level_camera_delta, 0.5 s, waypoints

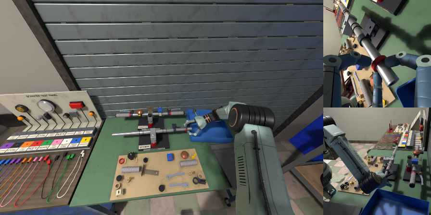R 173 620 503, -83 55 -8, 54 84 6, 29, tips 0 -20 131, 19 13 129, -21 13 132. Base. Camera 740, 0 64 77, 100 0 0

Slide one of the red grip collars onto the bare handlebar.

R489501498500499501483t500504498i491494497m511493495 B500500500
